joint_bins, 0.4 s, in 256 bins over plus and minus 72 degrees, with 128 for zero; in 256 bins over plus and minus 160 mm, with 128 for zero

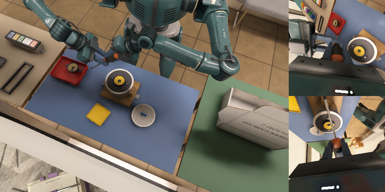R joints 85 76 -79 127 -58 66 132, 337 -173 229, -5 65 -76, -100 -6 1, 27. L joints 85 14 -80 115 -101 57 -74, 330 -153 246, 4 -70 -71, -4 71 -70, 29. Torso joints 389. Base. Camera 754 24 903, -39 -1 -92, -16 99 5

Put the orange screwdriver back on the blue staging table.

128 128 128 128 128 128 128 1 128 128 128 128 128 128 128 106 128 128 128 128
